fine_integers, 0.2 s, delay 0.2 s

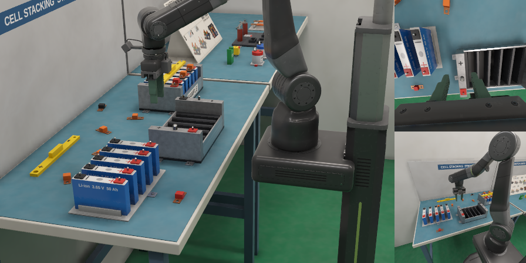R 447 153 202, -1 -1 -100, 0 -100 1, 43. Base. Camera -181 1769 845, 27 -87 -40, -96 -29 -3
44730,15312,20228,31362,8,-106,4327,0,0,0

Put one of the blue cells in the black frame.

48148,25020,15478,31440,-2,-57,4327,-5,5,-1
